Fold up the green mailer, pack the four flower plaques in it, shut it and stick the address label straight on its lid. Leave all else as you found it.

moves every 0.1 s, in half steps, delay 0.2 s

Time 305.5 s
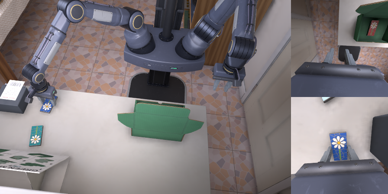C555 R396754414499600500402499520049e435654468 L592693399500600500401500514036e609616473

hold
hold
hold
R513454502
R532414504
R575414504
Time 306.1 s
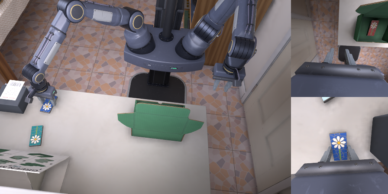C555 R396752414500600501402500520049e436652469 L591693398500600501401500514036e610616473

R614450505500498500500
R635472504
R636474502500496500500
R641474499
R638474493500498497500
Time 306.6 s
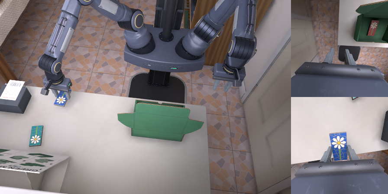C555 R424738415499600500402499519049e448635475 L592693398500600501401500514036e609616473

R637476488500496497500
R636476485
R634476481500496500500
R634476478e534492481
R638476473500496500500
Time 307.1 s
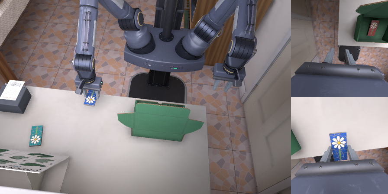C555 R459732412499600499401499516049e460627475 L592693398500600501401500514036e609616473

R632476471
R631474466500496497500
R632476461
R630484457500496500500
R629492455
